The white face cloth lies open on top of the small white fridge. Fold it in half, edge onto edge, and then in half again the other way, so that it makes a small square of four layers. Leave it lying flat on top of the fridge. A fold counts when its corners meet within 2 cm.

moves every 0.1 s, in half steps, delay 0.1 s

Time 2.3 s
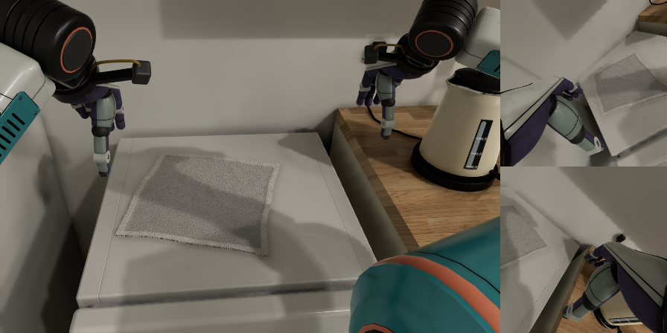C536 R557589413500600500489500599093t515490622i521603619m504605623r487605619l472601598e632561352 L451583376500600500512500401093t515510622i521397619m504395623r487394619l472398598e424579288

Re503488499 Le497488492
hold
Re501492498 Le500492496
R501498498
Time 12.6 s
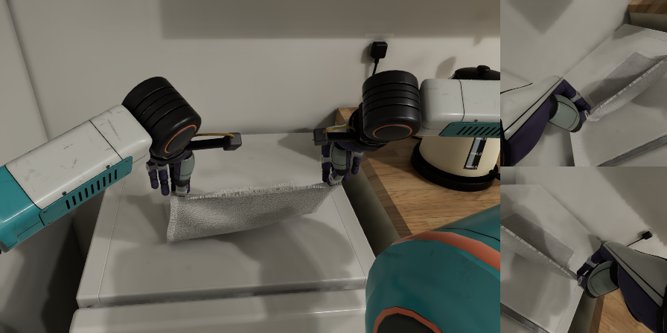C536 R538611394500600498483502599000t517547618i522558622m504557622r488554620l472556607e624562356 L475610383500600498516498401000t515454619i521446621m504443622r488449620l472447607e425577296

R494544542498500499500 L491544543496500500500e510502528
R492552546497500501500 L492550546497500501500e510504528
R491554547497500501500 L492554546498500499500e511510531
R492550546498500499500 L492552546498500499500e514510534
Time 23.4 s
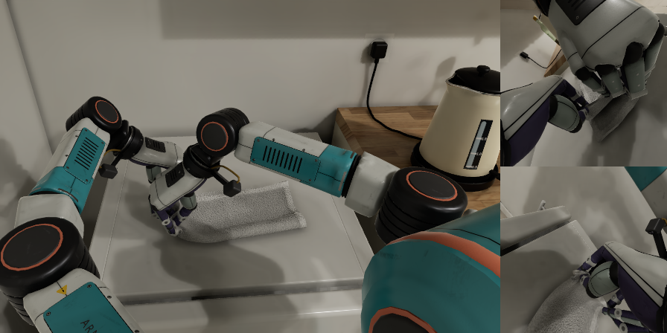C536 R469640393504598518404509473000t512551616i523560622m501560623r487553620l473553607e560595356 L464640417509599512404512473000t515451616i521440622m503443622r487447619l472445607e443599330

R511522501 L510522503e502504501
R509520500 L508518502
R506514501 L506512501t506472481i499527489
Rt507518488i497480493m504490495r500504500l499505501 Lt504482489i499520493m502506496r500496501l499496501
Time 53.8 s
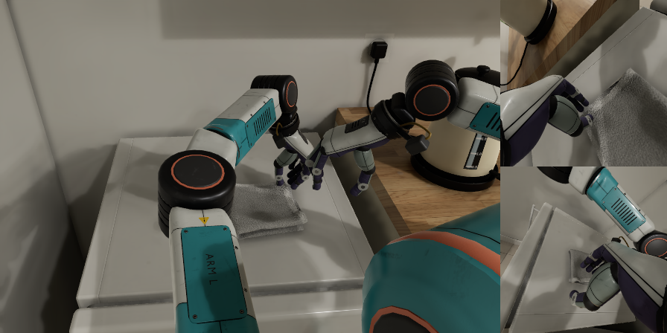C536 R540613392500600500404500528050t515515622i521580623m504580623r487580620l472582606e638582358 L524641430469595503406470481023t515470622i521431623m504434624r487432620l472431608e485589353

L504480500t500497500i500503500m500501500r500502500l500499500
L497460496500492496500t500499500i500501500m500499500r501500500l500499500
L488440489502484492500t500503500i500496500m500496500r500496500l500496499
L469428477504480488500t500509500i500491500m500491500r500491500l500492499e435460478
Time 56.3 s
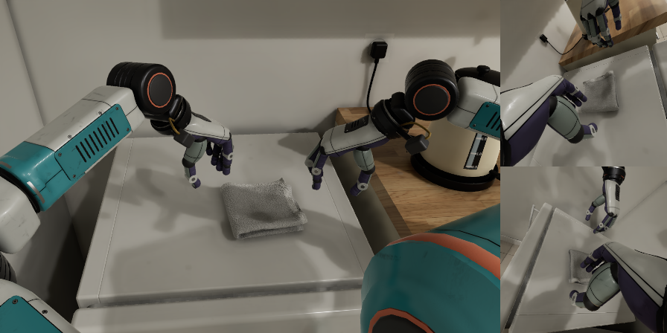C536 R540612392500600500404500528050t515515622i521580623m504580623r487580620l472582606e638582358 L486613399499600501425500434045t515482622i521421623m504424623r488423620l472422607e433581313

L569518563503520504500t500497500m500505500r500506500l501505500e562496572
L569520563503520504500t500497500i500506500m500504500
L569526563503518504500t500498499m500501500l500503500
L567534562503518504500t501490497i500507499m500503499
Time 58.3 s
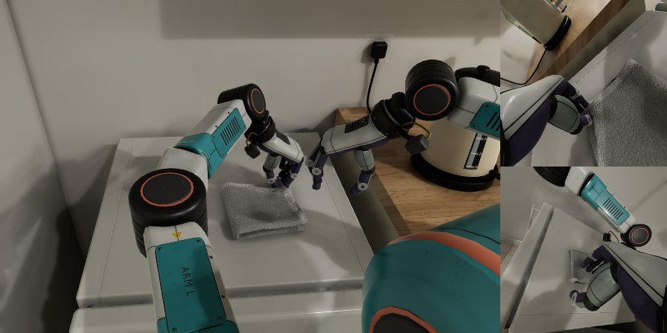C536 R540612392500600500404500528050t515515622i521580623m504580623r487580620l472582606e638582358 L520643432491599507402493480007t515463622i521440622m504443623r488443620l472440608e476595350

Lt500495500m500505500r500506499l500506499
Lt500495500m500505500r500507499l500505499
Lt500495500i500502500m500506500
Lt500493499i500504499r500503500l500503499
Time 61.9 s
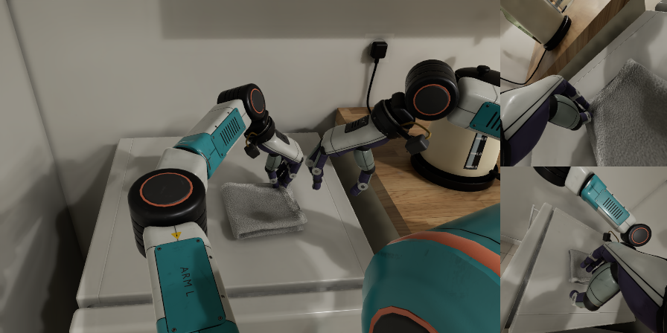C536 R540612392500600500404500528050t515515622i521580623m504580623r487580620l472582606e638582358 L520643432491599507402493480000t516460624i521443621m504449625r488452619l472450606e476595350

hold
Li500501500
Li500504499
Li500505499
Li500504499
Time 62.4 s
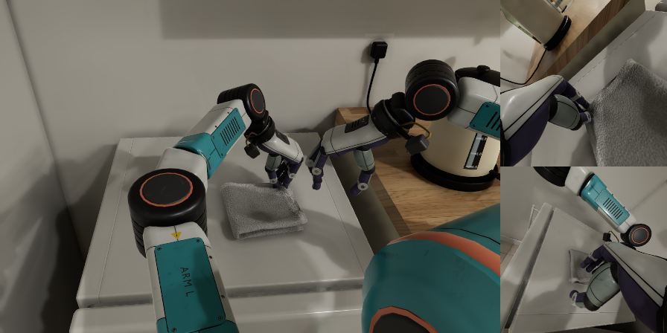C536 R540612392500600500404500528050t515515622i521580623m504580623r487580620l472582606e638582358 L520643432491599507402493480000t516460624i522442622m504449625r488452619l472450606e476595350

Li500504499
Li500505498
Li499505498
hold
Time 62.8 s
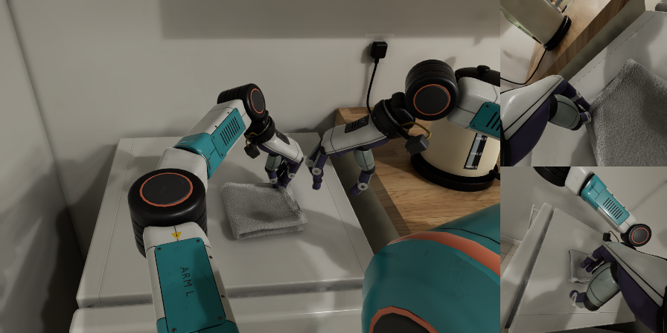C536 R540612392500600500404500528050t515515622i521580623m504580623r487580620l472582606e638582358 L520643432491599507402493480000t516461624i522445621m504449625r488452619l472450606e476595350

Li499495501
hold
hold
L500498500499500502500i500498501
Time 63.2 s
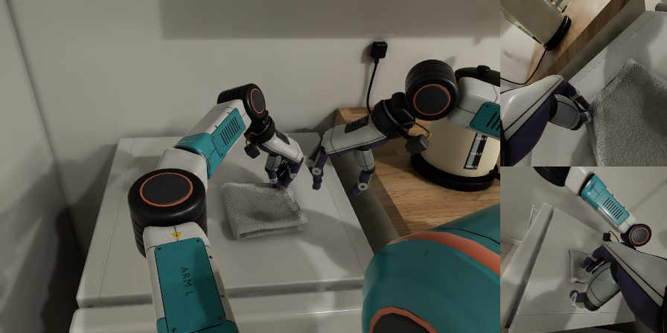C536 R540612392500600500404500528050t515515622i521580623m504580623r487580620l472582606e638582358 L520643432491599507402493480000t515460624i521441622m504449625r488452619l472450606e476595350

L503492499498500512500t500496498i500496501r500499500l500499501
L507486499495502522500t501487495i500499500m501506497r500497500l500497501
L513482500494502529500t502479491i500505499m501509496
L516484499494502529500t502474487i500510497m501510494l501499500
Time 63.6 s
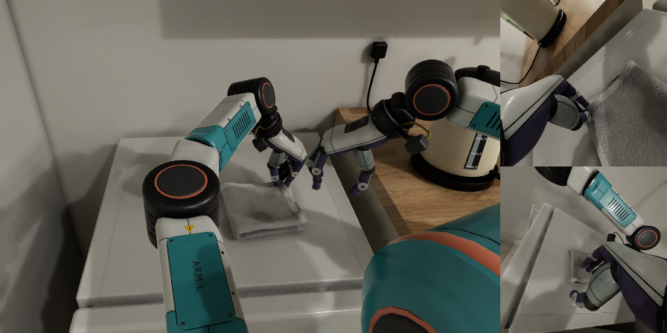C536 R540612392500600500404500528050t515515622i521580623m504580623r487580620l472582606e638582358 L521641432480598505404481481000t516458623i521439622m504449625r488451619l472448607e480592352

L510488498498502517500
L501494498499502506500
Lm502510495
hold
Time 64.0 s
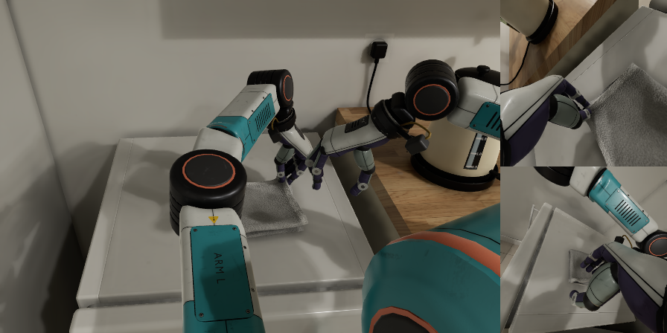C536 R540612392500600500404500528050t515515622i521580623m504580623r487580620l472582606e638582358 L522639432469595503406470482000t517454621i521440622m502450624r488449619l473448606e488589354

L503500499
L508502497499502506500
L515506497497504514500
L515508497499504515500
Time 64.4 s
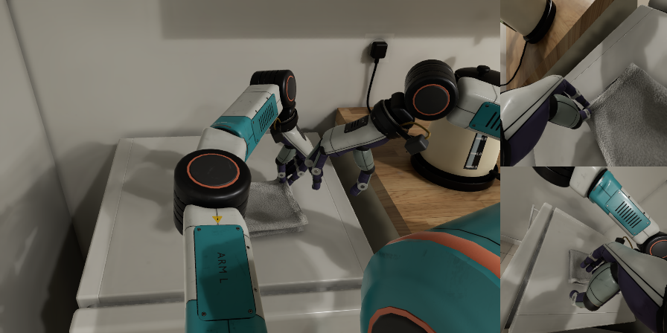C536 R540612392500600500404500528050t515515622i521580623m504580623r487580620l472582606e638582358 L523640432466594503407467484000t517454621i521440622m502451624r488450619l473448606e489589354

L511512497499504511500i499508498
hold
hold
hold
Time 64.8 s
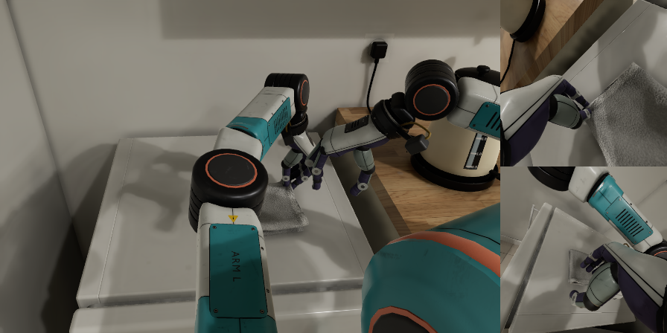C536 R540612392500600500404500528050t515515622i521580623m504580623r487580620l472582606e638582358 L524642432460592503409461486000t517454621i521440622m502451624r488450619l473448606e494589355

hold
L500500500501500489500t501481490m503508496
L501502498505500478500t500488494i500507498m502505497r500498500l500498501e457504496
L501502498505500473500t499502499i500503500m502496499r500495500l499493501
L504502500505500473500t498506500i500505499m501494499r500495500l500495501
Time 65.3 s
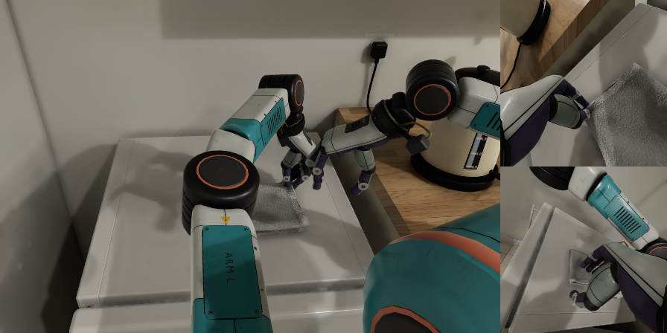C536 R540612392500600500404500528050t515515622i521580623m504580623r487580620l472582606e638582358 L525642432468595504406469486000t517454621i521440622m503450624r488449619l473447607e490590354

L511504501504500475500t497511501i500502500m501490500r500493500l500495500
L510504503503500477500t497508501i500503499m501493499r500497500
L508506502502500483500t498509501i500498501m500494500r500495500l500495500
L511506501501500489500t499502500i500499500m500499500r500498500l500498500
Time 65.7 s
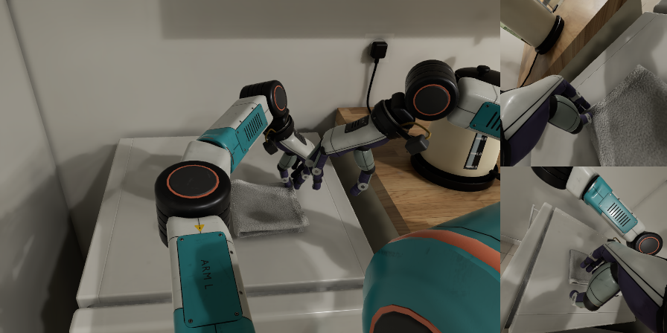C536 R540613392500600500404500528050t515515622i521580623m504580623r487580620l472582606e638582358 L527643432487599507402488485007t515463622i521442622m504441623r488442619l472441607e483594353

L511498501t500503500i500495501m500497500r500495500l500495500
L506486501501498498500m500498500r500497500
L501470498501492498500t501505500i500494501m500495500r500494500l500494500
L493454492499486497500t500507500i500492501m500493500r500492500l500492500
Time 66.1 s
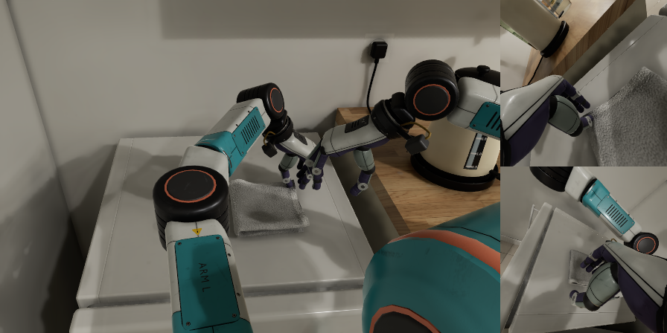C536 R540612392500600500404500528050t515515622i521580623m504580623r487580620l472582606e638582358 L529643433492599508401493485014t515467622i521439622m504438623r488438619l472436607e483595353

L480434483497482496500t500510500i500490500m500490500r500490500l500491500e455460486
L466422474497480496500t500511500i500489500m500489500r500489500l500490500e438452472
L452426462499478497500t500511500i500489500m500489500r500489500l501492499e421458461
L441438454499478497500l501494499e416464454
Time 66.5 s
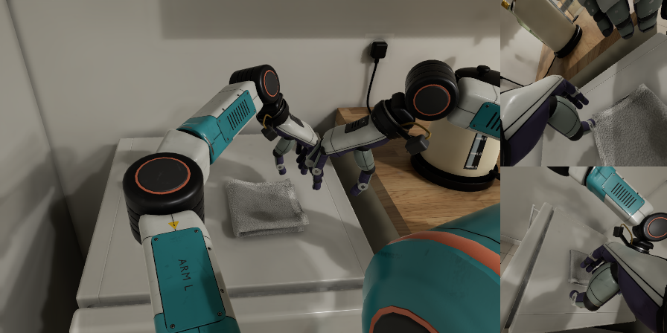C536 R540613392500600500404500528050t515515622i521580623m504580623r487580620l472582606e638582358 L525630429493600506404495472035t515477622i521428623m504427623r487427619l472426607e473587349

L434450450498480495500l500495499
L431460446498480495500
L426468442497478496500
L425474441497478496500
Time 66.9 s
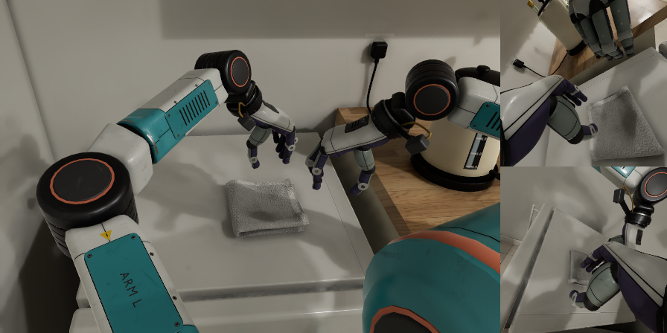C536 R540613392500600500404500528050t515515622i521580623m504580623r487580620l472582606e638582358 L511618418495600504410497456049t515484622i521420623m504420623r487419619l473418606e454581337

Re500500500 L425480441497480496500e433490429
L426484442497480496500
L431490446497478496500
L437494452497480496500
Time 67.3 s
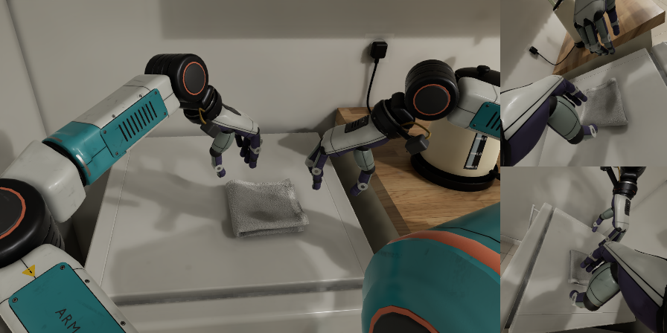C536 R540612392500600500404500528050t515515622i521580623m504580623r487580620l472582606e638582358 L494614405498600502419499442050t515485622i521420623m504420623r487419619l472418606e438580321

L452496462496482498500
L466498474496484498500
L482498486498490499500
hold
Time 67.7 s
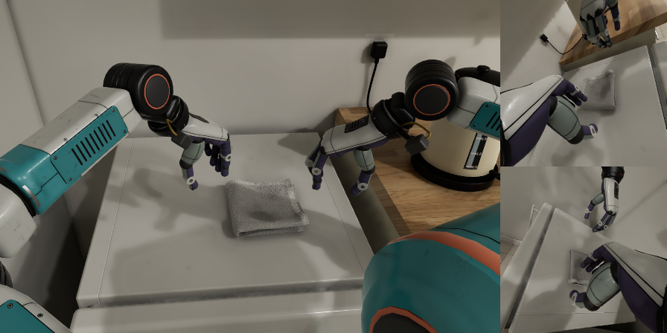C536 R540612392500600500404500528050t515515622i521580623m504580623r487580620l472582606e638582358 L483613396500600500428500431050t515485622i521420623m504420623r487419619l472418606e430582309

hold
hold
R497514514497494496500
R493530530495488493500
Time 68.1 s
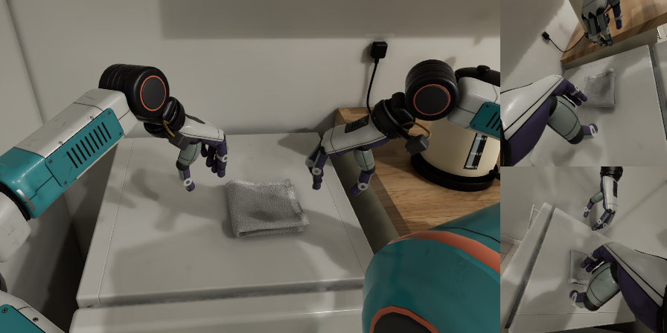C536 R540612392500600500404500528050t515515622i521580623m504580623r487580620l472582606e638582358 L483613396500600500429500430050t515485622i521420623m504420623r487419619l472418606e430582309

R491546540493484492500
R490556542493482492500
R491564536493482492500
R495568527496482491500
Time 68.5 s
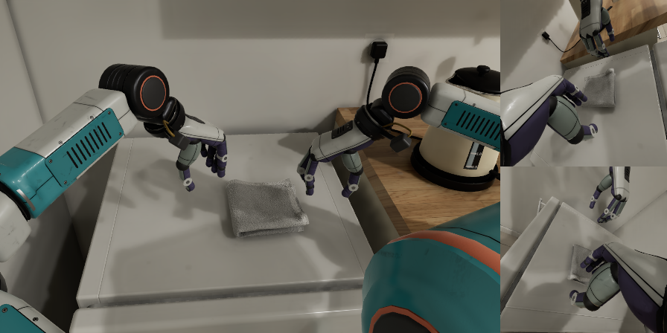C536 R539622400506600495402507517050t515515622i521580623m504580623r487580620l472582606e630587362 L483613396500600500429500430050t515485622i521420623m504420623r487419619l472418606e430582309

R496558516495484493500
R497542505495486493500
R499532497
R501528494e502506501
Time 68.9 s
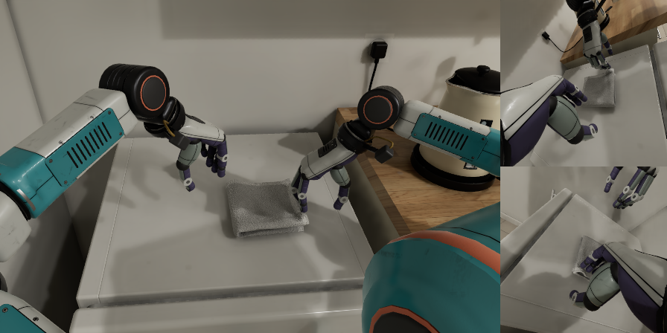C536 R538635404513599492401513504050t515515622i521580623m504580623r487580620l472582606e622594364 L483613396500600500429500430050t515485622i521420623m504420623r487419619l472418606e430582309

R503526490500500500500
R503522490
R500518491
R499514493
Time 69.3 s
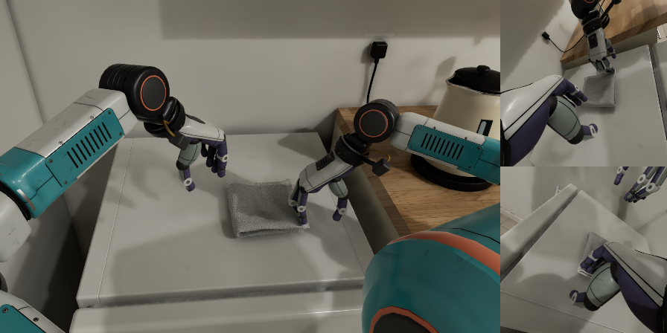C536 R538641402514599492401514503050t515515622i521580623m504580623r487580620l472582606e623596364 L483613396500600500429500430050t515485622i521420623m504420623r487419619l472418606e430582309

R500510496
R502508496
hold
hold
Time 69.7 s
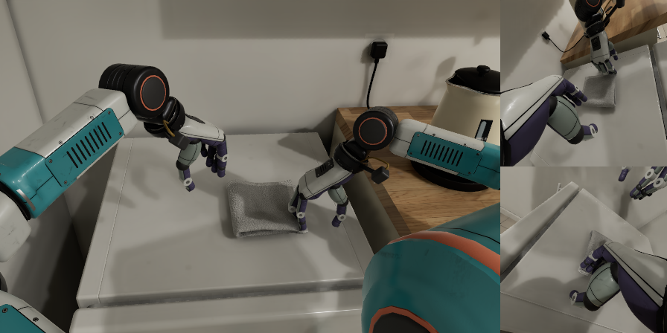C536 R538644401514599492401514503050t515515622i521580623m504580622r487580620l472582606e624597364 L483613396500600500429500430050t515485622i521420623m504420623r487419619l472418606e430582309

hold
R500500500
Rm500500501
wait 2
R501482498504506502500
R502460496504512505500
R505436494505516507500
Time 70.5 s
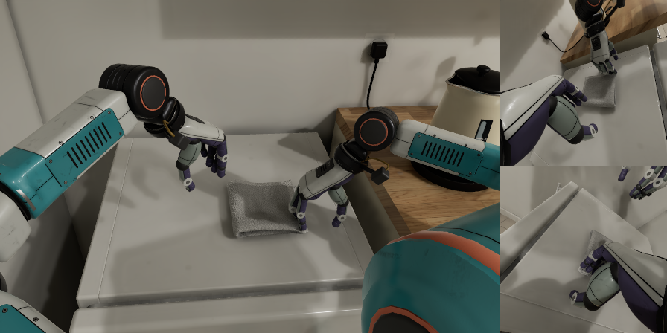C536 R538643401513599492401513505050t515515622i521580623m504580623r487580620l472582606e625597364 L483613396500600500429500430050t515485622i521420623m504420623r487419619l472418606e430582309

R508420488505520507500e531456489
R514416482505520507500e538450483
R519420476505518507500
R525434468506518505500
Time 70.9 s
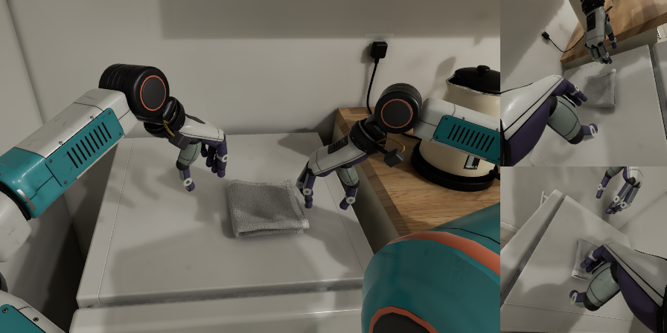C536 R540626399506600495402507519050t515515622i521580623m504580623r487580620l472582606e632588361 L483613396500600500429500430050t515485622i521420623m504420623r487419619l472418606e430582309

R528450463506520505500m500500499
R526468466504518506500
R521482473504514506500
R511492483503508504500 L500500500
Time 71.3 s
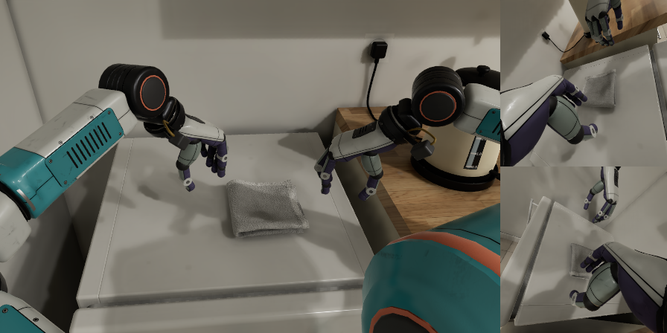C536 R545615392501600499406501533050t515515622i521580623m504580623r487580620l472582606e642583356 L483613396500600500429500430050t515485622i521420623m504420623r487419619l472418606e430582309

hold
R500500500
hold
hold
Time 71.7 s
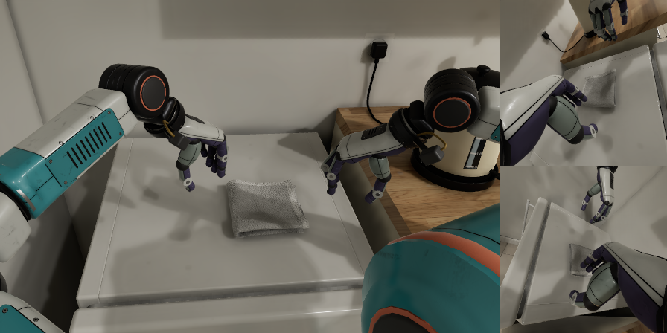C536 R547614390500600500407499537050t515515622i521580623m504580622r487580620l472582606e645583354 L483613396500600500429500430050t515485622i521420623m504420623r487419619l472418606e430582309

hold
hold
hold
hold
